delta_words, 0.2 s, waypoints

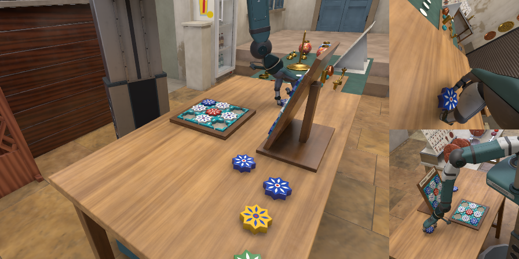R 355 370 867, 8 96 -25, 97 -1 26, 36, tips 15 11 125, 15 81 126, 7 44 74. Base. Camera 392, -2 49 87, 100 4 0

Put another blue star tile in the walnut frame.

R right 0 close 10t501507500i500494500m500500500 B500500500
